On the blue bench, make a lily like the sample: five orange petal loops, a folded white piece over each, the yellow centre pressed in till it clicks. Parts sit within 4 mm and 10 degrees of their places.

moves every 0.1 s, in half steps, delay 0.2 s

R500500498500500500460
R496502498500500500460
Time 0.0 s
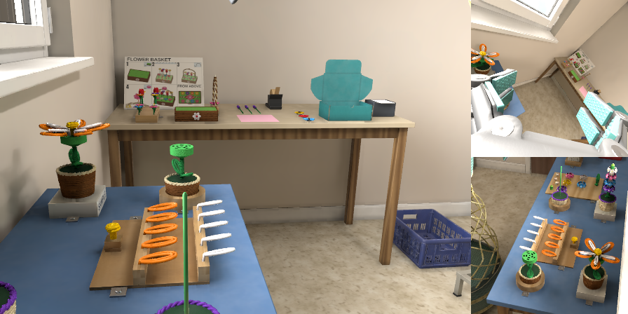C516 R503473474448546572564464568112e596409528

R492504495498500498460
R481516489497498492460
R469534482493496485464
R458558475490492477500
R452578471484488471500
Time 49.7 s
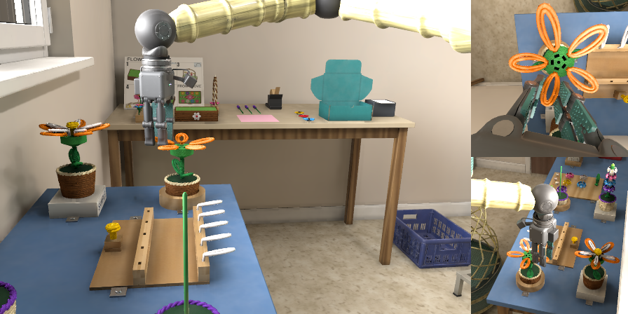C516 R456554484501600502483502402039e558471541

R500496500
R500492500
R502482496500504500500
R507470492500512500500
R515458485502526500492
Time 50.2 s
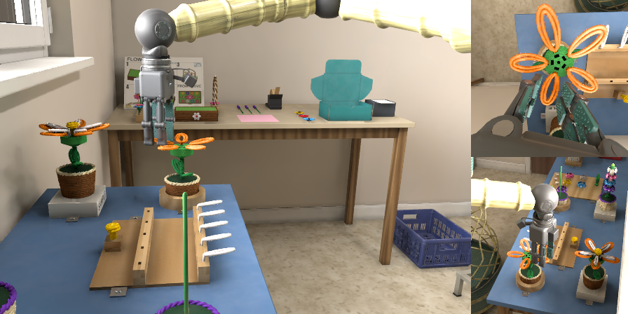C516 R456552484501600502482502402038e558470541

R526450476502544502500
R537452463500562502500
R545460455500576502500
R548472451500584502500
R548480451500586502500e510482501
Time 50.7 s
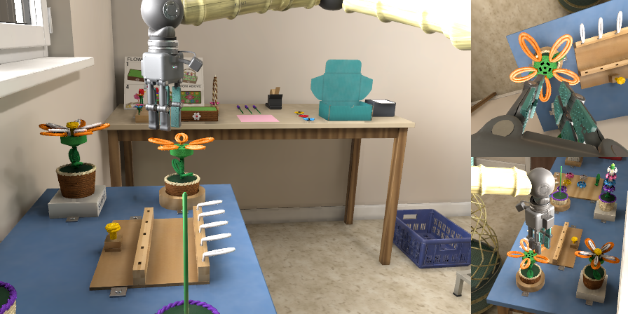C516 R462542478500600503446502416030e562463542

R549488453502588500500e506484498
R547496455502588500500
R545504455502590500500
R543510457502588498500
R541522459502590498500
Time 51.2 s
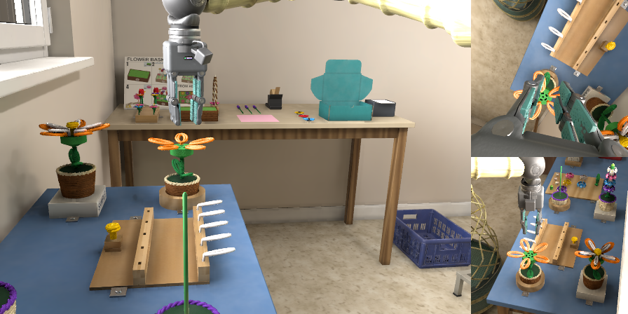C516 R476538465500600505400501490030e564458541

R537532463502590498500e487500491
R532544468502590498500
R526554476502588498500
R519564481502588498500
R513570487502586498500
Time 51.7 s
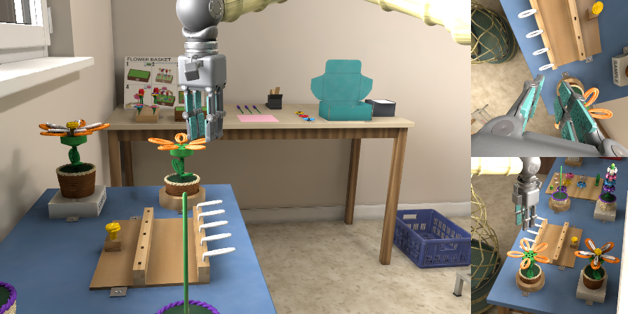C516 R485547456505600505421501561030e560457538

R509574491502576498500
R504574494500562498500
R502566496500546498500e484530499
R502550498500528500500
R502532500500512500500
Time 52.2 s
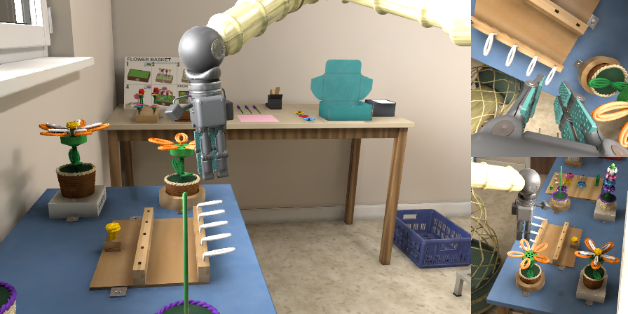C516 R488566453510599502478500597030e554462536

R500516500500504500500
R500508498
hold
hold
hold
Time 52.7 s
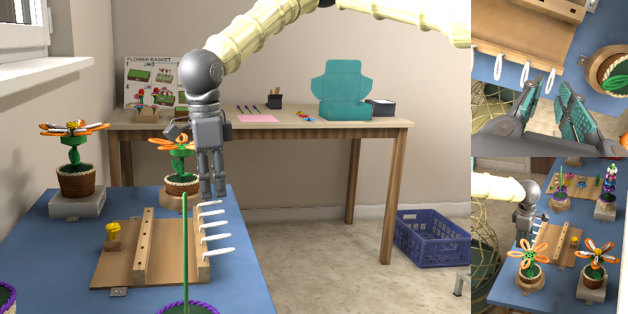C516 R488573453510599502487500599030e553464535

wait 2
R500506498500500500489
R502512498498500500500
R502518498
R500520500
R500518498
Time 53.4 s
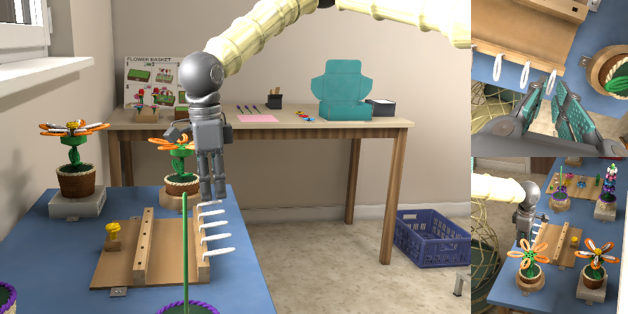C516 R488575453510599501487501599019e553466536

R500512498
hold
hold
R500500498500500500481
hold
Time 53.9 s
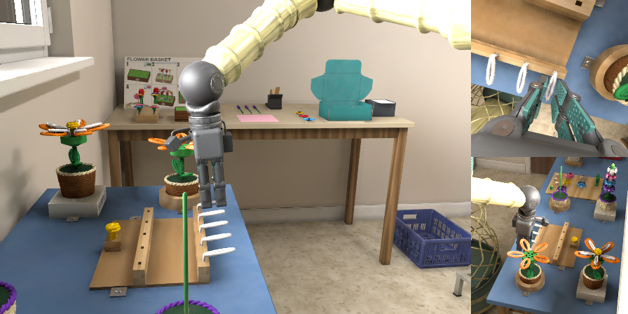C516 R488578453510599501487501599019e552467535

hold
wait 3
R500496500
R500492500
R502480500
R502466500
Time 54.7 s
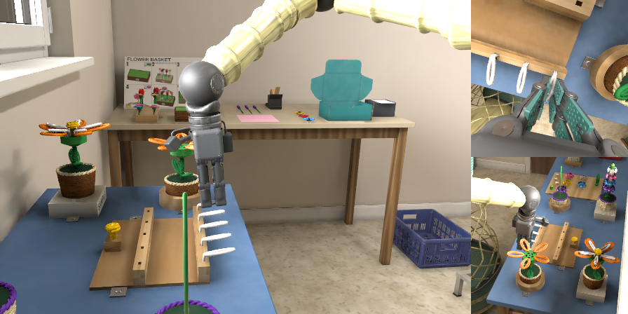C516 R488577453510599501486501599011e552467535

R500442502500496500500
R500422506500494498500
R497400516502488498500e531466512
R490386529502484496500
R482388553502480496500
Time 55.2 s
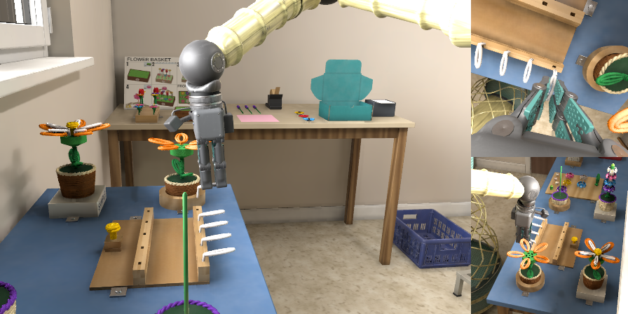C516 R488560455510599501482501598011e558460538

R477404575502478496500
R471434594502478496500
R467470602502480496500
R470508590502482496500
R477532571502488496500
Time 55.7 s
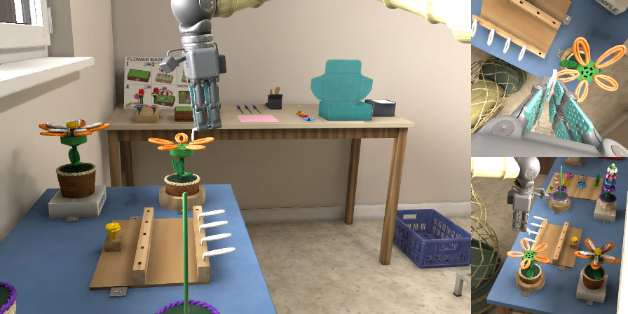C516 R483539473513599504465501594011e568455543

R485538543502492498500
R492534522e498522506
R497524508502498502500
R500514502
hold
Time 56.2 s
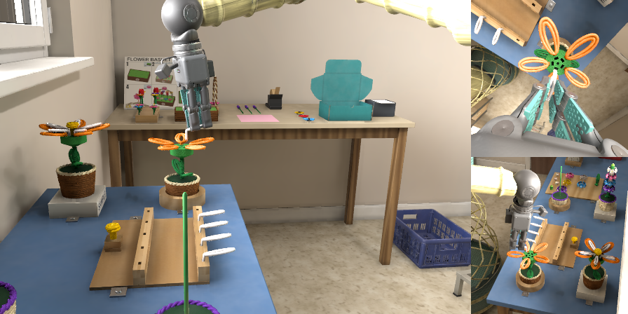C516 R478546486515599506457501590011e569460545

R500500498
hold
hold
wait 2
R500500498500500498500
R500502498498500498500
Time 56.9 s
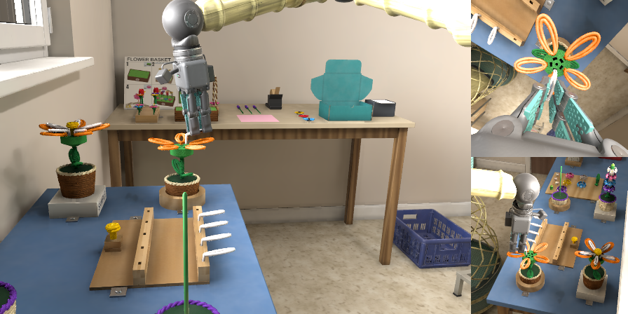C516 R478548486514599506457500590011e569460545

R500506500
R500508500
R500508498
R500510498
R500510498
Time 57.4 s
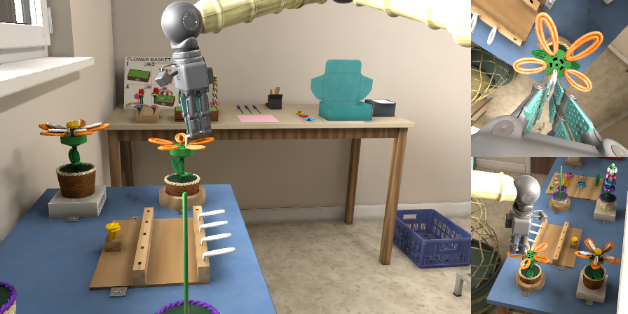C516 R478549486515599505457502590011e568461545

R500510500
R500508500
R500506498
hold
hold
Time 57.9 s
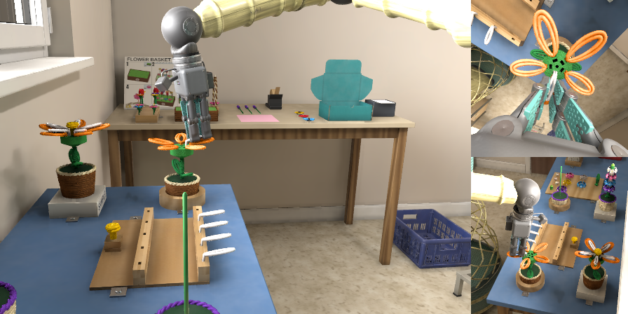C516 R478552487515599505457502590011e568462545

hold
R500498498500500500510
R500498498500500500506
hold
hold
R500498500
